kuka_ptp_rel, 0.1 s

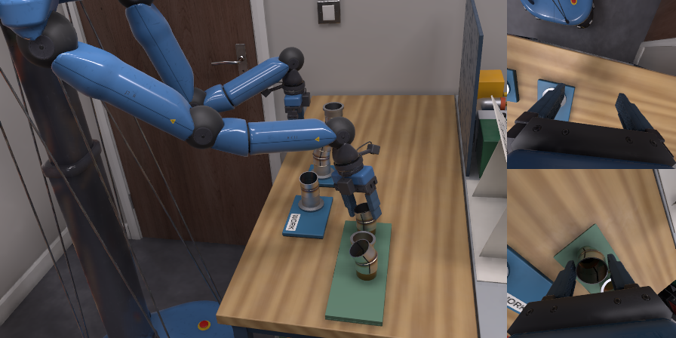R joints -20 42 42 -9 -71 140, 683 -30 78, 25 -6 -97, 85 -46 25, 58. L joints 20 9 104 0 -113 -20, 457 350 122, 0 0 -100, 0 100 0, 94. Torso joints 806. Base. Camera 747 -1130 873, -25 83 -51, 97 22 -12

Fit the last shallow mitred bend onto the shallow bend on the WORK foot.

R: GRIP(38.7)
